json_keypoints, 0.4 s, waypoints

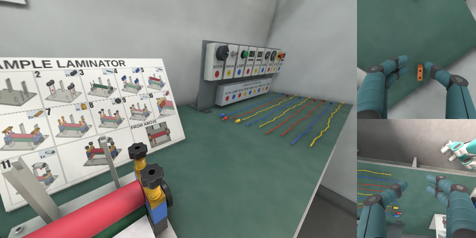R 383 -384 231, 1 1 -100, -71 70 0, 34, tips 0 -26 145, 12 25 147, -12 25 147. L 400 588 86, -1 1 -100, 23 97 0, 29, tips 0 24 145, 12 -22 147, -12 -22 146. Base. Head 0 26. Camera 200 0 266, 90 0 -44, 0 -100 0
{"right": {"points": [382.0, -384.6, 350.5, 402.0, -402.9, 230.6, 363.7, -364.9, 230.5], "thumb": [0.0, -25.9, 144.9], "index": [11.5, 25.2, 147.0], "middle": [-11.5, 25.1, 146.7]}, "left": {"points": [400.8, 586.8, 205.5, 405.6, 611.2, 85.6, 394.6, 563.8, 85.4], "thumb": [0.0, 23.6, 145.3], "index": [11.5, -22.2, 146.8], "middle": [-11.5, -22.1, 146.3]}, "base": [0.0, 0.0, 0.000], "head": [-0.001, 0.451]}

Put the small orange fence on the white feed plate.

{"right": {"points": [381.9, -384.4, 350.1, 401.9, -403.8, 230.3, 364.0, -365.1, 229.9], "thumb": [0.0, -25.6, 145.0], "index": [11.5, 25.1, 146.0], "middle": [-11.5, 25.0, 146.8]}, "left": {"points": [441.0, 586.9, 195.9, 445.8, 611.5, 76.0, 434.7, 563.9, 75.8], "thumb": [0.0, 23.9, 145.3], "index": [11.5, -22.4, 146.4], "middle": [-11.5, -22.5, 146.4]}, "base": [-0.3, 0.0, 0.000], "head": [-0.002, 0.451]}
